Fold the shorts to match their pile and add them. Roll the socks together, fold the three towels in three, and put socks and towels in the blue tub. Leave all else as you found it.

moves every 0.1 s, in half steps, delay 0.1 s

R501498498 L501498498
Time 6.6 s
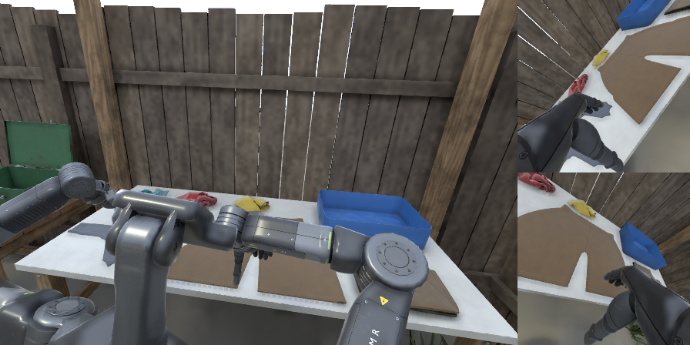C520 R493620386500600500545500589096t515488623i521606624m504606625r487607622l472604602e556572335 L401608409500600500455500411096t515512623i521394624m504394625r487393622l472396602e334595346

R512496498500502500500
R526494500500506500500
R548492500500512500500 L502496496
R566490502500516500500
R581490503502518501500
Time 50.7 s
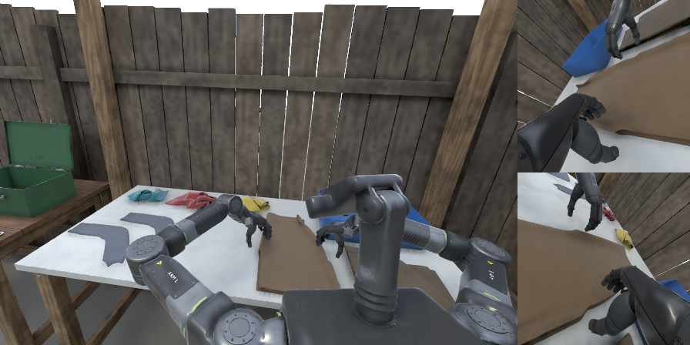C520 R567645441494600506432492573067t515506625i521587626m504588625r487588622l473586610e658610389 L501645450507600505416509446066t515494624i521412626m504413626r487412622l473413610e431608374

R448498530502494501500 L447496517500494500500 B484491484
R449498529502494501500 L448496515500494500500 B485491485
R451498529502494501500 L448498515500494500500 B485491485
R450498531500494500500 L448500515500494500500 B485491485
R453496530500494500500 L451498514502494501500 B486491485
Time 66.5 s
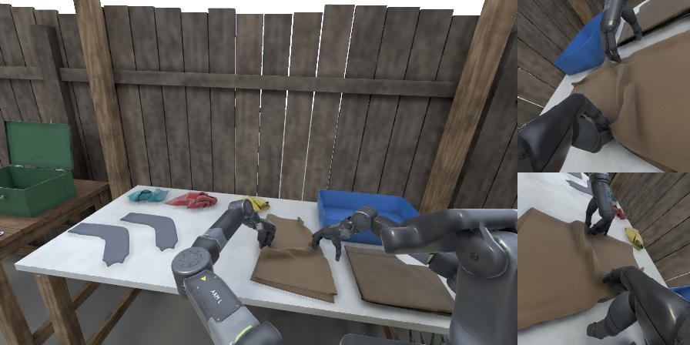C520 R566650443499600501426498567082t515499624i521596625m504596625r488595622l472597606e640612372 L509653454504600503416505446000t516466624i522452625m507451626r487453622l472412610e460611369

R491500505500496500500
R485504509500492500500
R485508511500490500500
R488510508500490500500
R494512504500492500500
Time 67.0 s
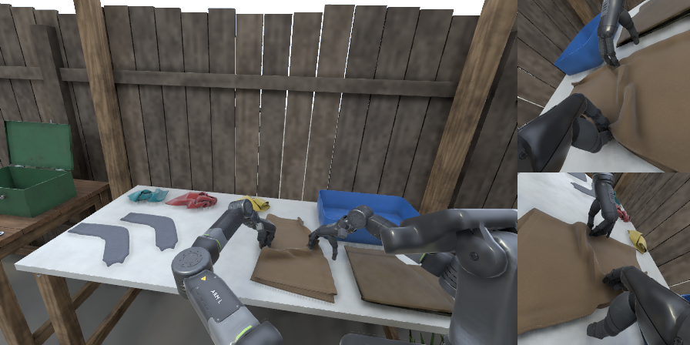C520 R563652445499600501422499562082t515499624i521596625m504596625r488595622l472597606e634613373 L509653454504600503416505446000t516466624i522452625m507451626r487453622l472412610e460611369

R500516500
R501520498500498500500
R503518497e497504501
R502512496
R503506497
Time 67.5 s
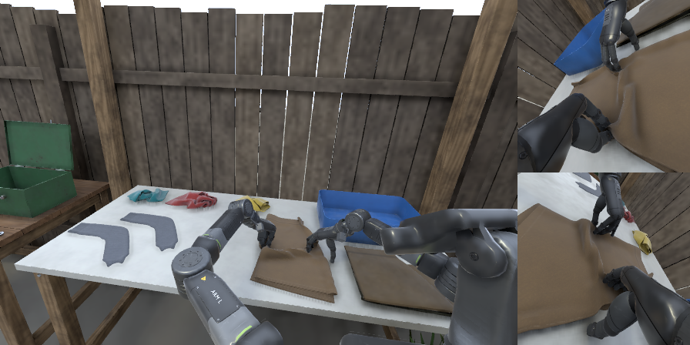C520 R563655446499600501420499561082t515499624i521596625m504596625r488595622l472597606e634614373 L509653454504600503416505446000t516466624i522452625m507451626r487453622l472412610e460611369

hold
Ri501499500
hold
Rm500500501
Rt500505500i500494500m500494501r500495500l500496502
R501504498
R498506499t500505500i500494500m500495500l500496502
R497506501t500505500i500494500m500495500r500495500l501496501
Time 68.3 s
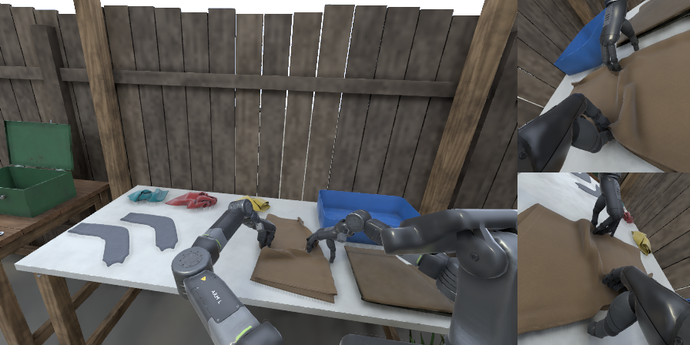C520 R562656446498600501420498561074t515503624i521591625m504592625r488591622l472593608e633615373 L509653454504600503416505446000t516466624i522452625m507451626r487453622l472412610e460611369

Rt500505500i500494500m500495500l501496501
R500504500t500505500i500494500m500495500r500495500l500495501
R500504500t500504500i500493500m500495500r500495500l499498500
R498504499t500504500m500495501r499495500l499500499
R498504499t500504500i500494501m500495501r499495500l499502499
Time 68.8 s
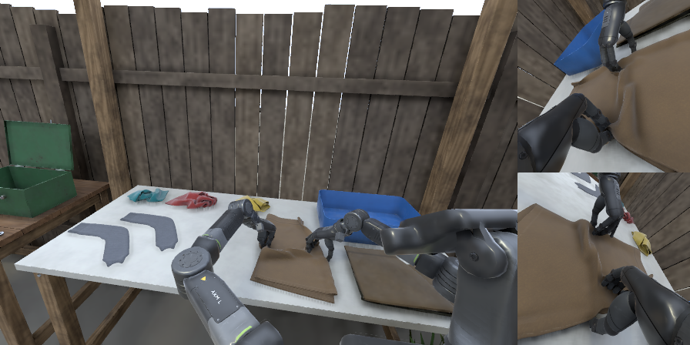C520 R561656447498600501420498561061t515509624i521585625m504586625r488584622l473583611e631614373 L509653454504600503416505446000t516466624i522452625m507451626r487453622l472412610e460611369

R500506500t500504500i500494501m500495501r500495500l499503498
R500506500t500504500i500495500m500495500r500495500l499504498
R500506500t500504500i500496500m500495500r500495500l499508498
R500506500t500504500i500495500m500495500r500495500
R499506497t500504500i500495500m500495500r500495500
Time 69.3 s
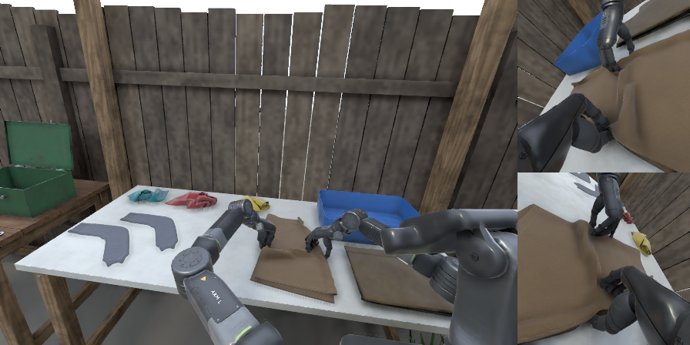C520 R560655448498600501421498561050t515515624i521580626m504581625r487577622l473586610e629614373 L509653454504600503416505446000t516466624i522452625m507451626r487453622l472412610e460611369

R499506497t500504500i500495500m500495500r500495500
R500506500t500504500i500494500m500495500r500495500
R500506500t500504500r500495500
R500506500t500504500i500494500m500496500r500495500
R500506500t500504500i500494500m500496501r500495500
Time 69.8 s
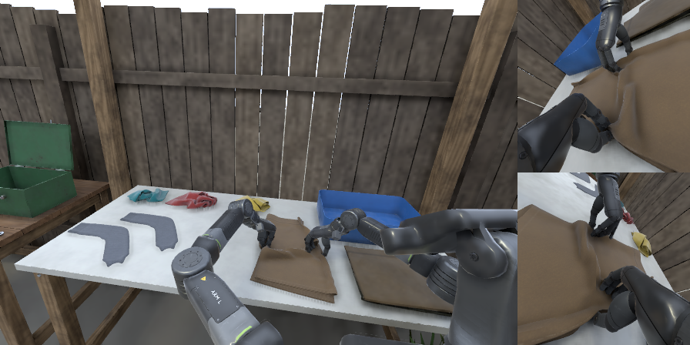C520 R559655449498600501420498561040t515520624i521575626m504575625r487570622l472590609e628614373 L509653454504600503416505446000t516466624i522452625m507451626r487453622l472412610e460611369

R500506500t500504500i500494500m500496501r500495500
R500506500t500504500i500493500m500495500r500495500
R501508498t500504500i500493500m500495500r500495500
R501508498t500504500i500493500m500495500r500495500e488492502
R500508500t500505500i500492499m500495500r500494500e487490501
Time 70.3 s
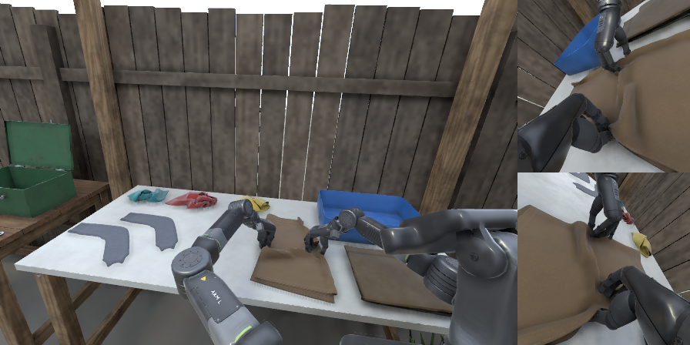C520 R558655449498600501420498561029t515525625i521568626m504569625r487562622l472590609e626614374 L509653454504600503416505446000t516466624i522452625m507451626r487453622l472412610e460611369

R500508500t500505500i500492499m500495500r500494500e487490501
R498508499t500505500i500492499m500495500r500494500e487494501
Rt500505500m500495500r500494500e487494501
R501508498t500505500i500499500m500495500r500494500
R500508500t500506499m500495500r500494500
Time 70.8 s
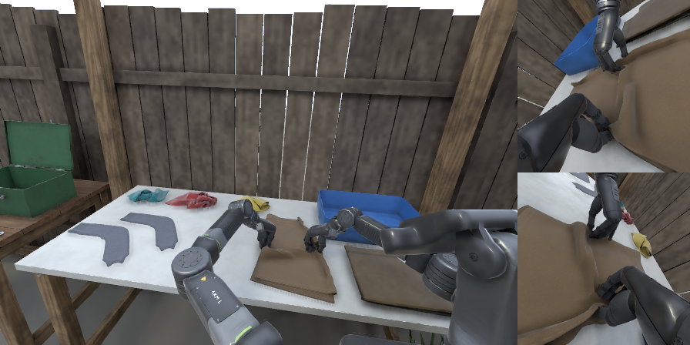C520 R556655450498600501421498561014t515531625i521560626m504561625r488552622l472590609e623610374 L509653454504600503416505446000t516466624i522452625m507451626r487453622l472412610e460611369

R500508500t500506500m500495500
R500508500t500507499m500495500
Rm500495500
Rt500507499m500495500
Rm499500500
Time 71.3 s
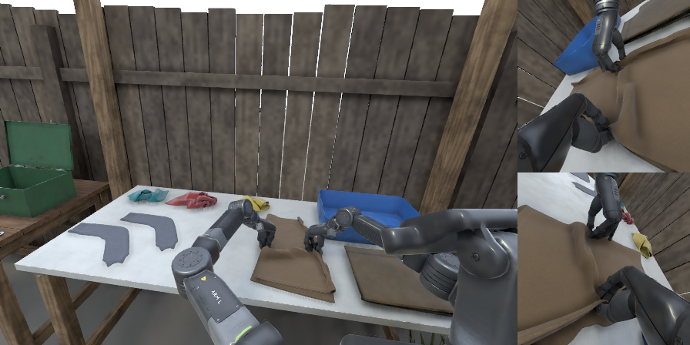C520 R556655451499600501420498561006t515536625i521559625m504555626r488547622l472590609e622610374 L509653454504600503416505446000t516466624i522452625m507451626r487453622l472412610e460611369

Rt500506500m500501500
Rt500507500
Rt500508499i500502500
Rt501510496i500496499m500498499r500504499
Rt503523490i499488496m500494497
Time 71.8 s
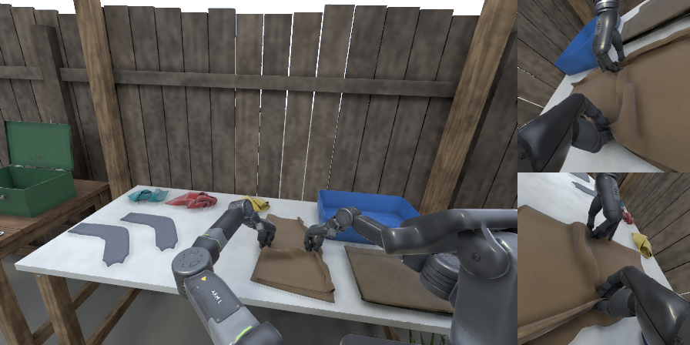C520 R556655451499600501420498561003t515539626i521560625m504556625r488547622l472590609e622610374 L509653454504600503416505446000t516466624i522452625m507451626r487453622l472412610e460611369

Rt505534482i499482493m500490496l501499500
Rt506537479i498481492m501490495
Rt506536480l500498500
Ri499481492l500498501
R503506497m500490496l500498501
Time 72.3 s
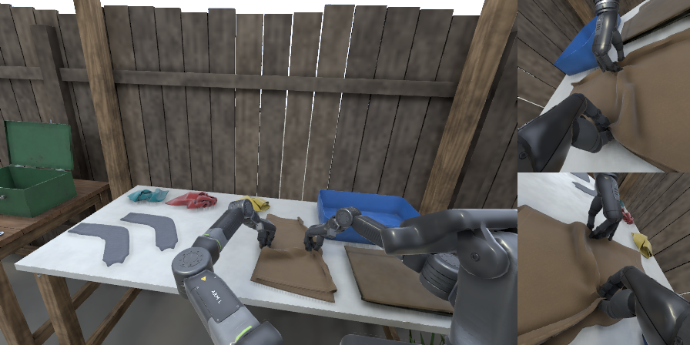C520 R556655451499600501420498561000t514542624i519559625m505555625r488551621l472588609e622610374 L509653454504600503416505446000t516466624i522452625m507451626r487453622l472412610e460611369

hold
Rl501500500
Rl501501500
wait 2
R502504494t503524488i498490496m500499498r499507502l500503499
R504500495500500500500t501491501i499513502m500514502r498524503l500506498
R504498495t501463501i499530501m500534501r498537502l501506498
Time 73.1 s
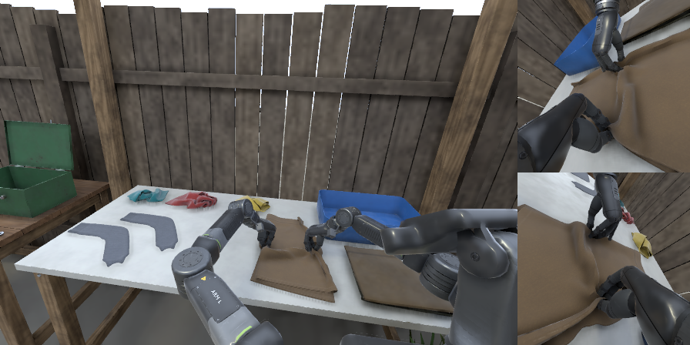C520 R556655451499600501421498561000t515542624i522559625m504555625r487553622l472588610e622610374 L509653454504600503416505446000t516466624i522452625m507451626r487453622l472412610e460611369

R504494495t501455500i500536500m500538500r500533499
R502494494t500462498i500533497m500533498r501522498l501504498
R502492496502500501500t500480497i500522496m500522497r502510498l500503499
R504490495t500495499i499513496m500513497r501506499
R504490495501500503500i499507498m500499500l499503499
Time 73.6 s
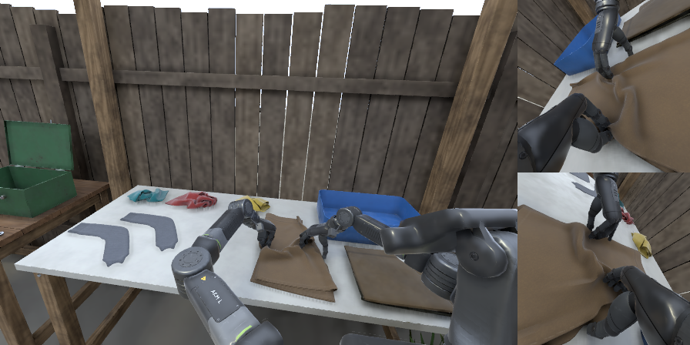C520 R556655451499600501421498561087t515497624i521600624m504599624r487593622l473594608e623610374 L509653454504600503416505446000t516466624i522452625m507451626r487453622l472412610e460611369

R504490495t500502501i500501500m500493502
R504492495i500493502m500492502
R504492495502500501500i501490503
R504494495i500492502
R505494493i500496501m500499500
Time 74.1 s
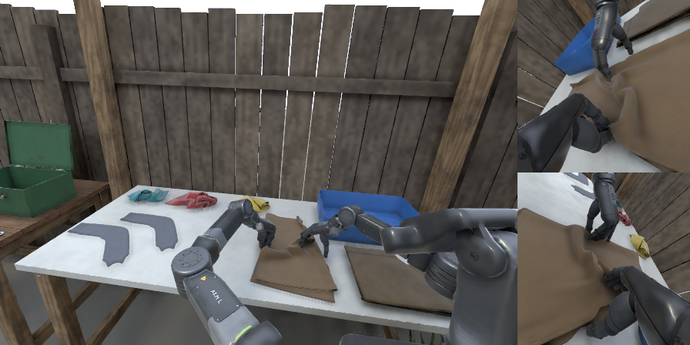C520 R557653450497600502421497561085t515498625i521600624m504596625r488596622l472596606e625609374 L509653454504600503416505446000t516466624i522452625m507451626r487453622l472412610e460611369

hold
R504496495501500503500i500499500
R503496493
R505496493
R505494493
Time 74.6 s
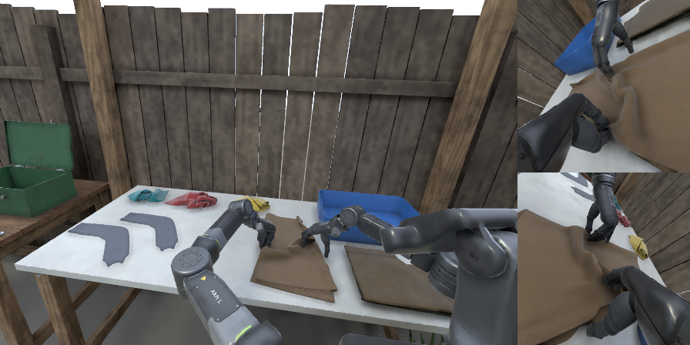C520 R557652449496600503421495561083t515498625i521595625m504596625r488596622l472596606e628610374 L509653454504600503416505446000t516466624i522452625m507451626r487453622l472412610e460611369

R505494493e502492501
R506496492
R508496492
R506496492
R506496492
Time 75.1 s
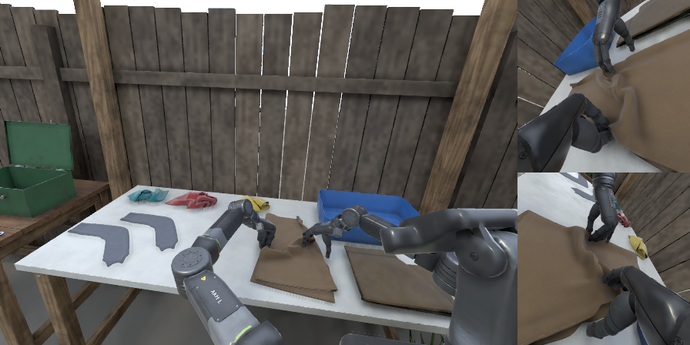C520 R559651448496600503421495561082t515498625i521595625m504596625r488596622l472596606e631608373 L509653454504600503416505446000t516466624i522452625m507451626r487453622l472412610e460611369

R506496492
R508496492
R506496490
R506496490
R506498490
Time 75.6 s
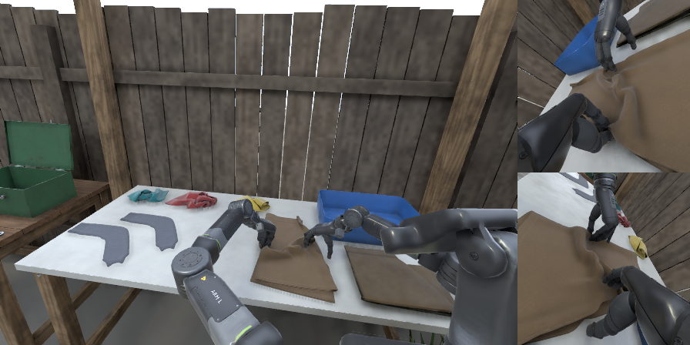C520 R560651446496600503421495561082t515498625i521595625m504596625r488596622l472596606e633608373 L509653454504600503416505446000t516466624i522452625m507451626r487453622l472412610e460611369

R507498494
hold
hold
R503494488499500497500
R506492481497500497500
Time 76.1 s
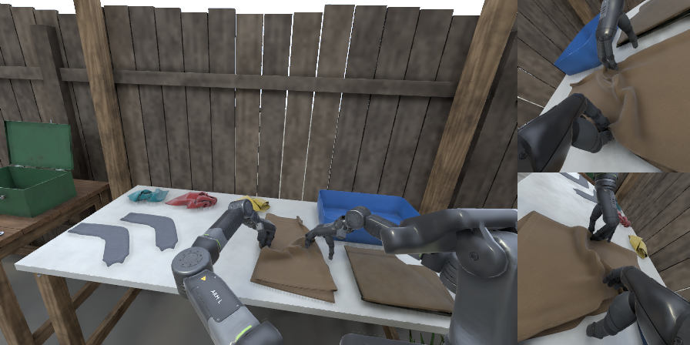C520 R560651446496600503421495561082t515498625i521595625m504596625r488596622l472596606e634608373 L509653454504600503416505446000t516466624i522452625m507451626r487453622l472412610e460611369

R510490472495500496500
R512490466496500494500
R514490462494500493500
R512492460494500493500
R511494463494500493500
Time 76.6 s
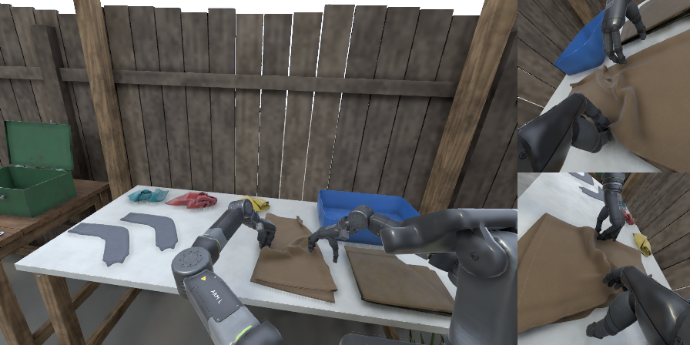C520 R563649437502600498421502561082t515498625i521595625m504596625r488596622l472596606e640605372 L509653454504600503416505446000t516466624i522452625m507451626r487453622l472412610e460611369

R508494464495500491500
R506494470493500491500
R505496472492500492500e500486500
R503500473494500493500e500488500
R502504475e503494499
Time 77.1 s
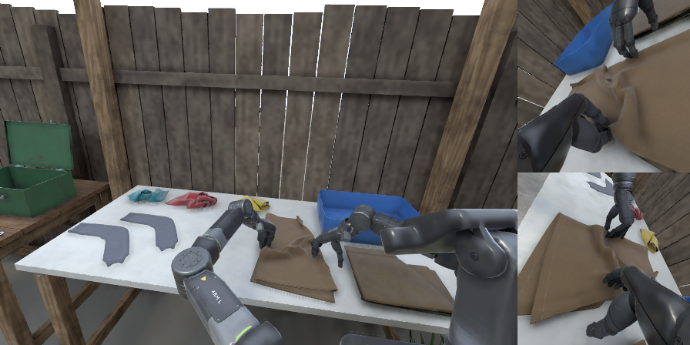C520 R565649430509599493421511561082t515498625i521595625m504596625r488596622l472596606e642602371 L509653454504600503416505446000t516466624i522452625m507451626r487453622l472412610e460611369

R498512480
R499520482
R499524487
R500518489
R502510490
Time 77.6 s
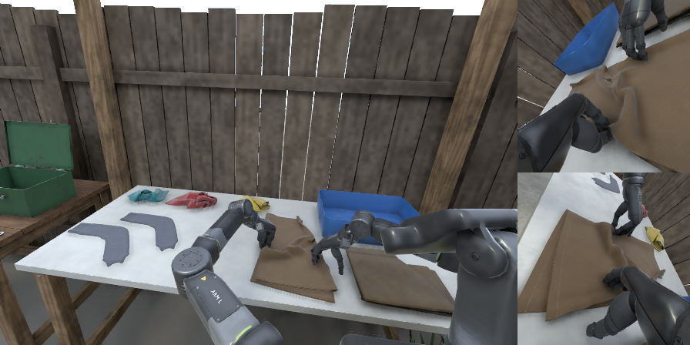C520 R564653426509599493421512561082t515498625i521595625m504596625r488596622l472596606e643603371 L509653454504600503416505446000t516466624i522452625m507451626r487453622l472412610e460611369

R505502489
R506500485
R506500481498500499500
R507500479
R509500478
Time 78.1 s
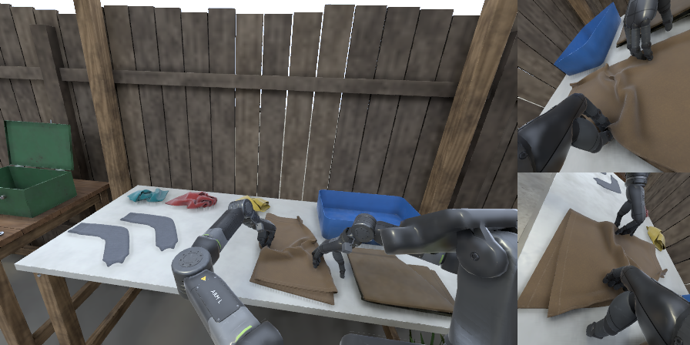C520 R565654423509599493421512561083t515498625i521596625m504596625r488596622l472596606e646604370 L509653454504600503416505446000t516466624i522452625m507451626r487453622l472412610e460611369

R509500478m500499501
R507500477i501499501
R507500477
R508500475m501497501
R507500477m501496500
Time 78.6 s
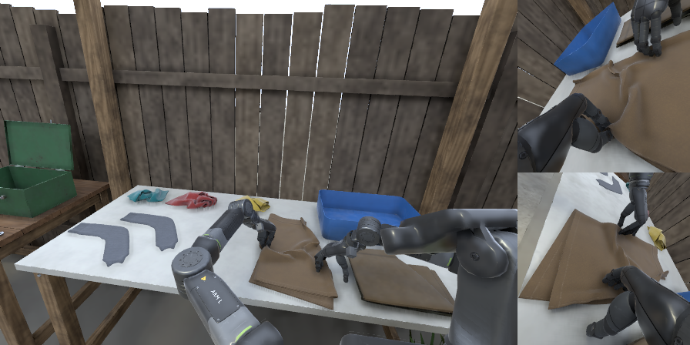C520 R566654418509599493421511561084t515498625i521596626m503598625r488596622l472596606e649604369 L509653454504600503416505446000t516466624i522452625m507451626r487453622l472412610e460611369

R508500480i500499500
R507500483m501496500
R505500487
R504500491
Ri499500500
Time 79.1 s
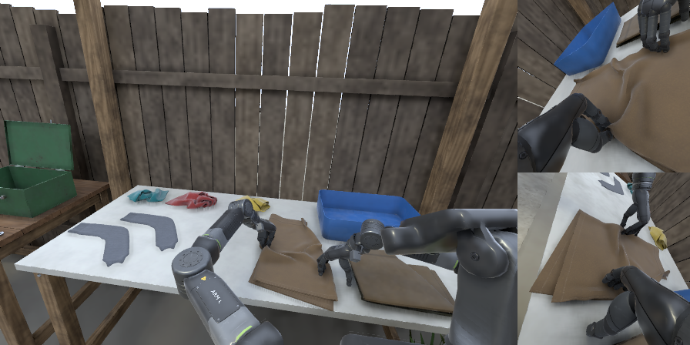C520 R567654415509599493421512561082t515498625i522595626m504595625r488596622l472596606e652604368 L509653454504600503416505446000t516466624i522452625m507451626r487453622l472412610e460611369

hold
hold
R501488498e495488502
R500478500
R498470506
R496472509502498501500m500501500
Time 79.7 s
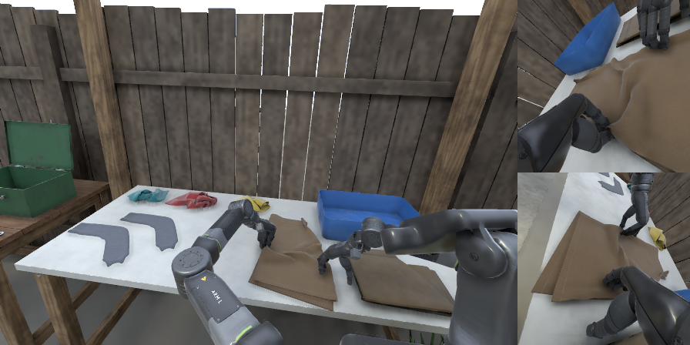C520 R567652415510599493421512561081t515498625i521595626m505593626r488596622l472596606e652602368 L509653454504600503416505446000t516466624i522452625m507451626r487453622l472412610e460611369

R498480516503500503500m500502500
R497492523504500506500
R497498529506500507500
R497498533506500507500
R496498540506500507500
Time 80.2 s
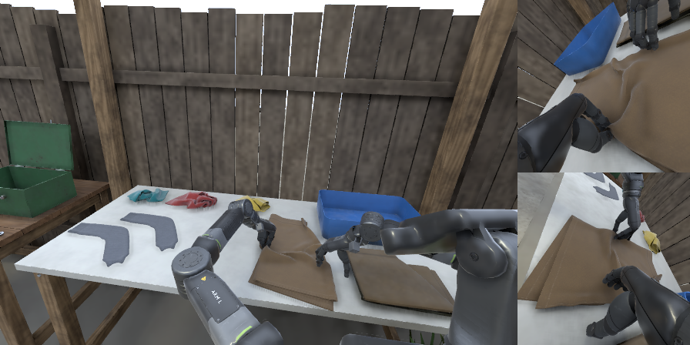C520 R566649421506600496421507560082t515498625i521595626m504595626r488596622l472596606e651602369 L509653454504600503416505446000t516466624i522452625m507451626r487453622l472412610e460611369

R497500544505500509500
R496502552505500509500
R498502558506500507500
R497502559506500507500e463510511
R497502559506500507500
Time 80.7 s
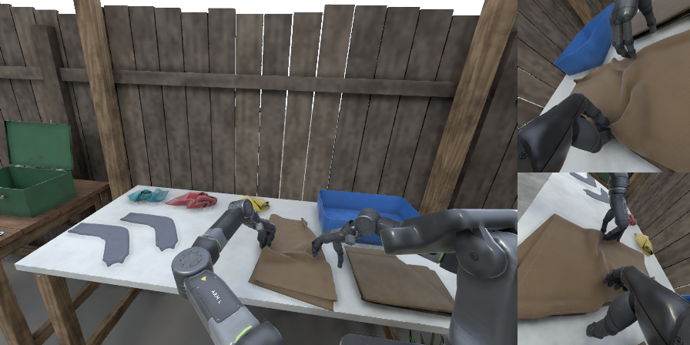C520 R564650436499600500420499560082t515498625i521595626m504595626r488596622l472596606e644606371 L509653454504600503416505446000t516466624i522452625m507451626r487453622l472412610e460611369

R497500549505500504500
R499502539505500504500
R500500520
hold
R501496498
